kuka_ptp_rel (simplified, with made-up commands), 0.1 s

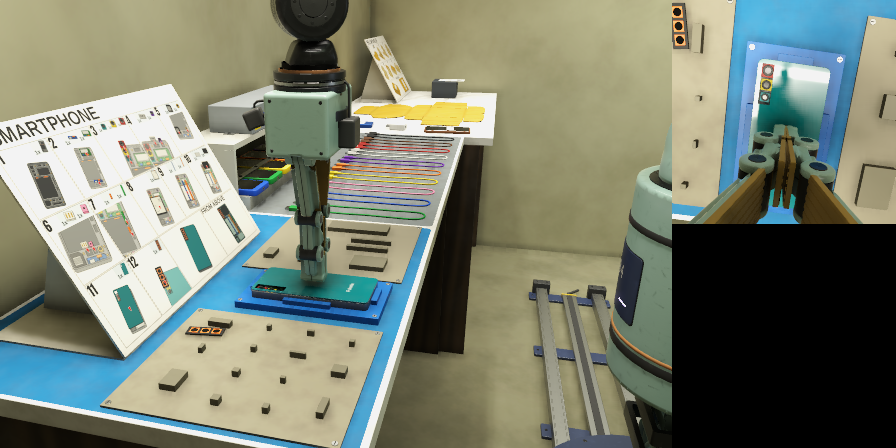R joints -26 35 123 0 22 26, 594 280 852, 0 0 -100, 1 -100 0, 0. Torso joints 78. Camera 363 976 1181, 26 -90 -35, -96 -27 -1

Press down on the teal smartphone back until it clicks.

PTP_REL {A1 -0.12, A2 -0.05, A3 0.11, A4 -0.01, A5 -0.07, A6 0.13}
